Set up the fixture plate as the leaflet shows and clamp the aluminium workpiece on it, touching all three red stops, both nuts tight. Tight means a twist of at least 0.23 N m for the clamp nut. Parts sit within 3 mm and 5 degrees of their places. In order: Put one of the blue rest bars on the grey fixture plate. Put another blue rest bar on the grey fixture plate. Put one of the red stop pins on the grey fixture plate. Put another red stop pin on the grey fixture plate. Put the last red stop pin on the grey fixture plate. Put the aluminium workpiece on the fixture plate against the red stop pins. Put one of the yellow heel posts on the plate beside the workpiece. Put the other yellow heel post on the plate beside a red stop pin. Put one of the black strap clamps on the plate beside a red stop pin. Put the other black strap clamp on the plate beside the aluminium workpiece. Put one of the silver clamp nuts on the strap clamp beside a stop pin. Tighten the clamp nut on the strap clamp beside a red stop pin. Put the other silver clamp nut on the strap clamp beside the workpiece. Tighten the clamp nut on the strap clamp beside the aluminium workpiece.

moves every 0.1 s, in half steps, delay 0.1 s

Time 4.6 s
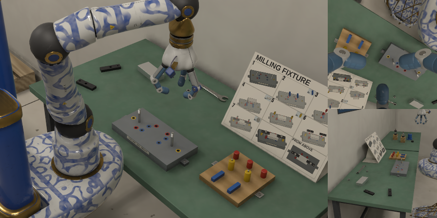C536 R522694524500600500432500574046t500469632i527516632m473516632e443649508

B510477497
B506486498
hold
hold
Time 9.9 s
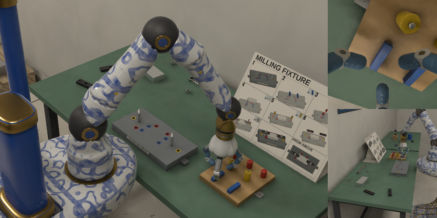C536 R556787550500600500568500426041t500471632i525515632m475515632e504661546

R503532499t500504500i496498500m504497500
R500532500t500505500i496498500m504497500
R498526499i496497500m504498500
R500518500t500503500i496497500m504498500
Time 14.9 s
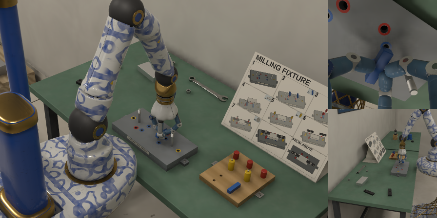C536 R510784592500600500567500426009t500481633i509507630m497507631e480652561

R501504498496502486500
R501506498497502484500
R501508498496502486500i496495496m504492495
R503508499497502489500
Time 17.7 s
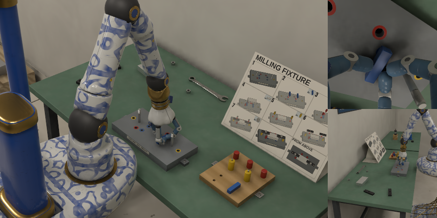C536 R511790592512599497565490425019t500476633i514509631m492509632e477654569

Rt500501500m490502501
R500496500i503501501
R500472500t500496500i507503501m492503501
R503444497t500492500i509505501m491505500
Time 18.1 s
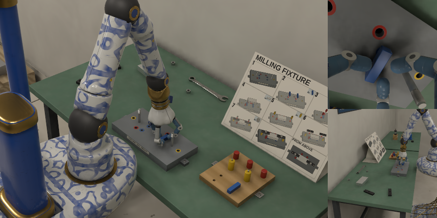C536 R511789592512599497565490425027t500477633i518511632m482511633e475653567

R516420484t500493500m492504500
R534412469501498503500
R555430449501498504500
R574454430498500506500
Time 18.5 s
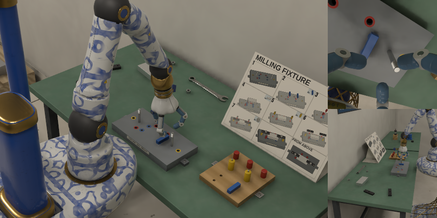C536 R517771585511599499566492426045t500469633i526515633m474515633e470647552

R585474421498500506500
R589486418501500504500
R589496416501500504500
R589502416501500504500
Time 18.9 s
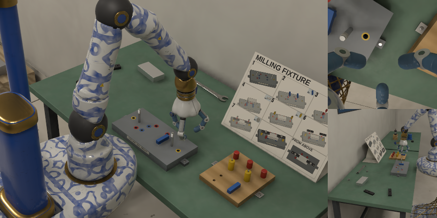C536 R534767570507600499567495426045t500469633i527515633m473515633e477648549

R589506418501498504500
R589512418501498504500
R589520418499500504500
R583530422499500504500
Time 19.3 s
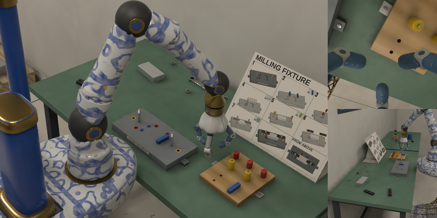C536 R555770550502600500567499426045t500469633i527515633m473515633e492654547

R571546431
R558558446502500501500
R536558468
R515550486500500500500
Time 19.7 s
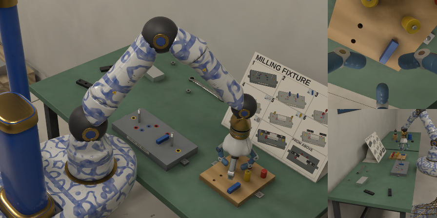C536 R567781538499600501567501426046t500469633i527515633m473515633e508664544

R503528497
hold
hold
hold
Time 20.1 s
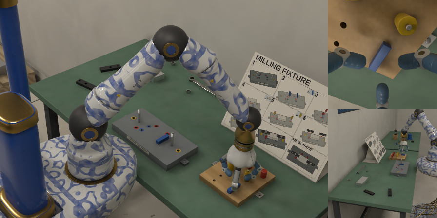C536 R568784537499600500568501426046t500469633i527515633m473515633e510666544

R501510498t500502500i497498500m503499500
R499522496t500504500i495497500m505497500
R499530496
R499534496t500506500i495497500m505497500
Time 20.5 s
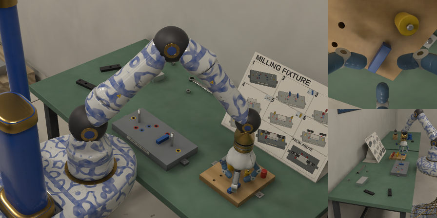C536 R568789537499600500568501426038t500472633i523513633m477513633e512668544

R501532498t500505500i495497500m505497500
R500526500t500505500i495497500m505497500
R500518500t500503500i495497500m505497500
R498512499t500503500i495497500m505497500
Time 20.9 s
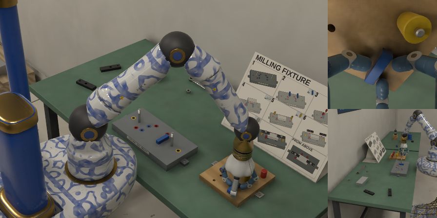C536 R568794536499600500568501426027t500477633i518510633m482510633e515671543

Rt500504500i495497500m505497500
Rt500504500i496498500m504498500
Rt500499500i496498500m504498500
Ri501500500m504497500
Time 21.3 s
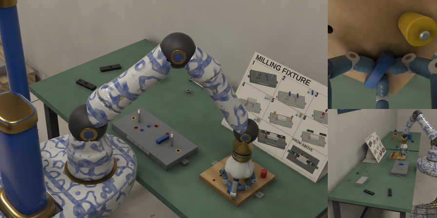C536 R568795536500600500568501426017t500480633i513508633m487508633e515671543

Ri501500500m504497500
Rm504497500
Rt500503499i498499499m501499499
Rt500506498i494497497m504497497
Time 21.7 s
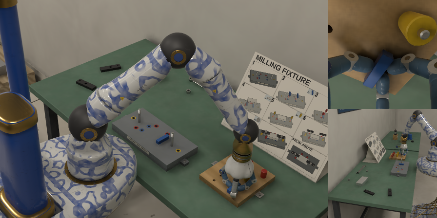C536 R568795536500600500568501426015t500479633i513507632m490506632e515671543

Rt500508496i491495494m507495494
hold
Rt500508497i494494496m507494495
Rt500507497i496494497m505493495
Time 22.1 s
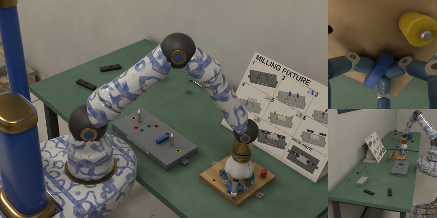C536 R568795536499600500568501426010t500481631i508507630m493507631e515671543

R500496500m504493496
R499474502
R494444506498494499500
R475424525498472499500
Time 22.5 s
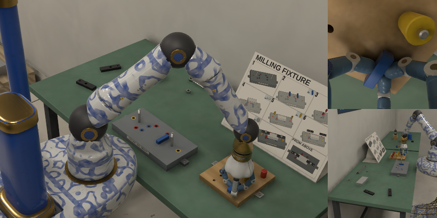C536 R567789537500600500569500427009t500481632i507507631m494507631e512667544

R453420547500446500500
R436432565500424500500i498494497m504493495
R424450576500412500500
R418466582499406502500
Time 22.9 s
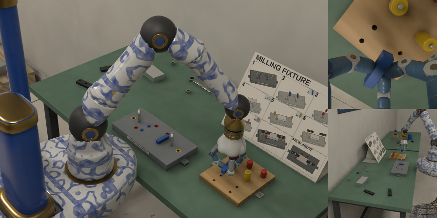C536 R557776547501600500593499463009t500481632i507507631m494507631e496656545

R418476582499404502500
R418484580499400502500i495495496m505494495
R419488578499398502500
R422492577499398502500
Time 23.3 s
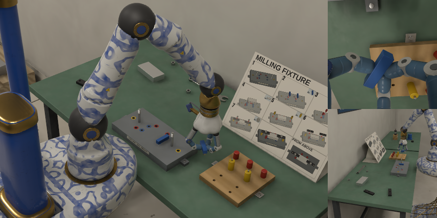C536 R537771567501600499591499543009t500481632i507507631m494507631e484650546

R422494577499400502500
R421498579499398502500
R423500578499400502500
R420502581499400502500
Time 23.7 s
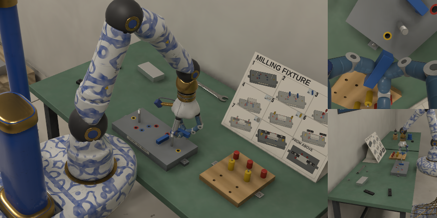C536 R521771584502600499537501593009t500481632i507507631m494507631e478648548

R418506582501400503500e497502514
R418512580501404503500
R418520580499408502500
R424534576499418502500
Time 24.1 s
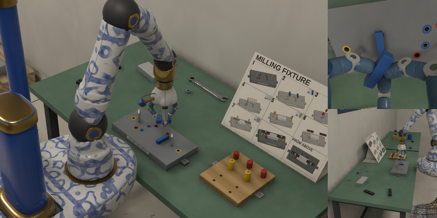C536 R503773602502600499465502594009t500481632i507507631m494507631e478650554

R434544565501432503500
R456548542502454501500
R478544520502474501500
R491526508
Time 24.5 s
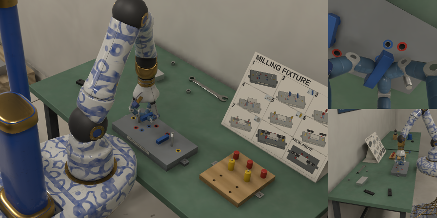C536 R493783611501600499433502574009t500481632i507507631m494507631e484655564

R499508502
hold
R501498498500500500500
R500500500
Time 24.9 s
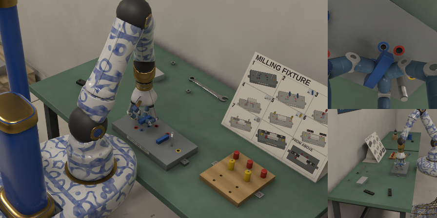C536 R493784612501600500432501573009t500481632i507507631m494507631e485656565

R500504500501500503500
R503508499
R503508499501500503500
R501510498501500503500
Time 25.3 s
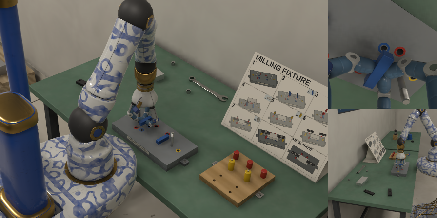C536 R493786612499600500432499573009t500481632i507507631m494507631e486656565

R501510498501500503500
R503510499
R502510501
R499510502
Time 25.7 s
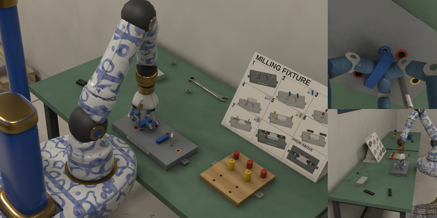C536 R493789612498600501432498573009t500481632i507507631m494507631e488658566

R500510500
R501508498
R500508500
R501512498
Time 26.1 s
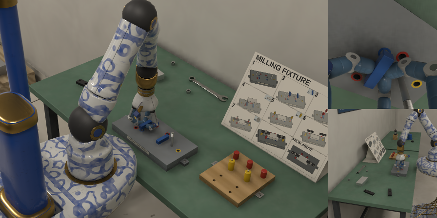C536 R493791612498600501432498573009t500481632i507507631m494507631e489659568

R501512498i497494496
R499510497
R501508498
R501506498
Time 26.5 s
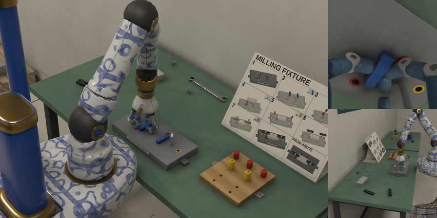C536 R493793612498600501432498573009t500481632i507507630m494507631e490660570

R500498500
hold
hold
Ri496495496
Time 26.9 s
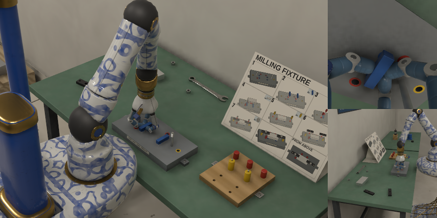C536 R493792612498600501432498573009t500481632i507507630m494507631e489660569

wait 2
R501498498t500504498i497497498m503496497
R501496498t500501500i499499500m501499500
Rt500499500i501500500m499500500
Rt500498500i502501500m499501500
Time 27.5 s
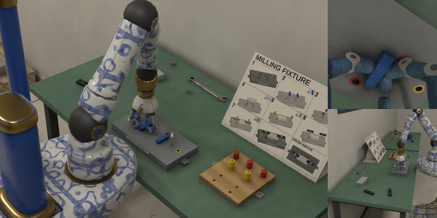C536 R493792611498600501432498573011t500480633i507508631m493508632e489660569

Rt500498499i502501499m498501499
Rt500498499i503501499m498501499
Rt500496500i508503501m491503500
Rt500498500i508503501m490503501
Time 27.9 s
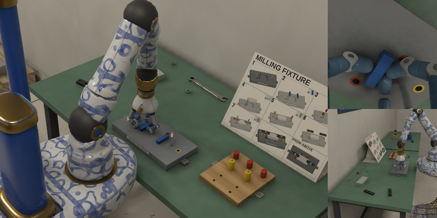C536 R493792611498600501432498573017t500477632i511509630m490509631e489660569

Rt500500501i507502502
R500494500i505501501m495501501
R505470497t500496501i508503501m492503501
R517446493500502500500t500493501i509504501m491504501
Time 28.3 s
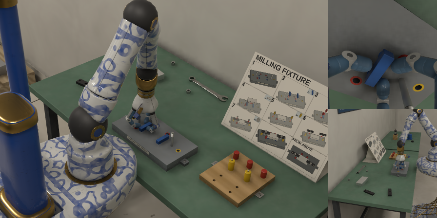C536 R494788611499600501432498574033t500475633i521512632m479512632e489658567

R552444477500508500500t500493500
R589456462499514502500m496502500
R611472453499520502500
R616484448498524499500
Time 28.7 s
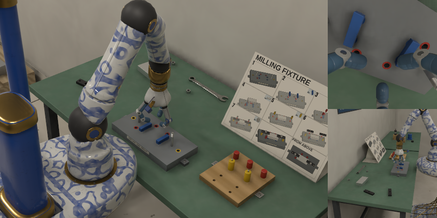C536 R510780604498600501439498580044t500469633i526515633m474515633e490655555

R619494447498524499500
R618498449499524497500
R620500449499526497500
R616500448499526497500
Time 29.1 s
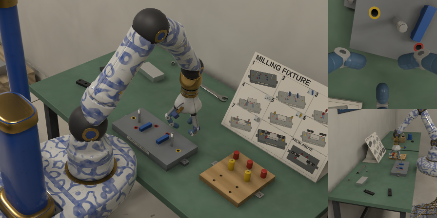C536 R536779593498600501455499590045t500469633i526515633m474515633e499658549

R616500448499524497500
R616502450499524497500
R611504451499522497500
R603504456499518497500
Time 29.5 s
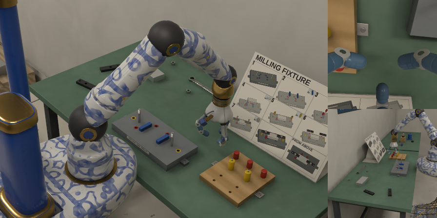C536 R561779581498600500472499596045t500469633i526515633m474515633e509666545

R579512465501512498500
R554520478501508498500
R527514490
R507504498
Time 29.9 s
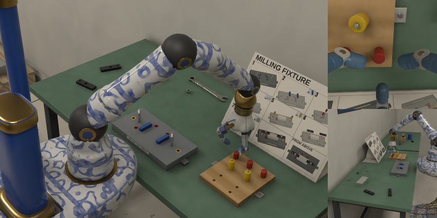C536 R573782576498600500478499598045t500469633i526515633m474515633e516672543

hold
hold
hold
hold
R500510500t500504500i495497500m505497500
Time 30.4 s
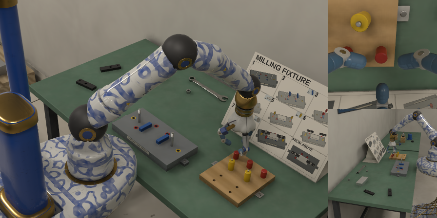C536 R573782576499600500478500598045t500469633i526515633m474515633e516672543

R501522498t500510500i490494500m510494500
R499530496t500510500i489494500m511494500
R499532497501500498500t500511500i490494500m510494500
R501530498t500508500i495497500m505497500
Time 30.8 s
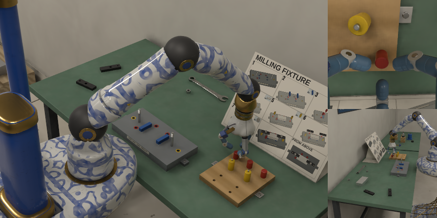C536 R573787575499600500478500598024t500479633i517510633m483510633e518674544

R500526500t500498500i498499499m502499499
R500518500t500499498i495497497m505497497
R500512500t500502497i491495494m508495495
R501506498t500503498i493496496m506496496
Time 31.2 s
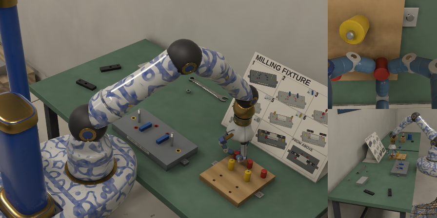C536 R573792576500600500478500598017t500481632i513507632m487507632e520676544

hold
Rt500503498i493496496m506497496
Rt500504498m507496496
Ri492496495
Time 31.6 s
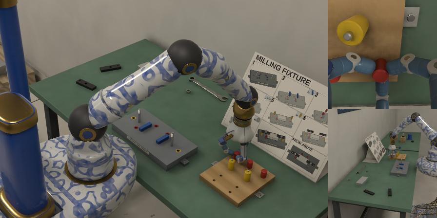C536 R573792576500600500478500598015t500482631i513507632m488507631e520676544

Rm508496495
hold
hold
R498474499
R491446503500504500500
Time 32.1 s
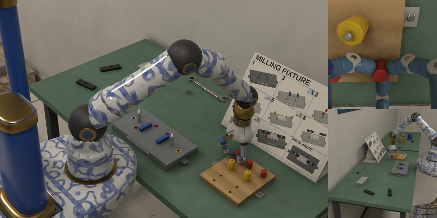C536 R573790576500600500478500598015t500482631i512507631m488507631e519675544

R458434518500522500500t500503498i493497496m506497496
R425440534497542501500t500502499i495497497m505498497
R405452546497556501500i494497497
R395470549499564502500t500503498i493497496m507497496
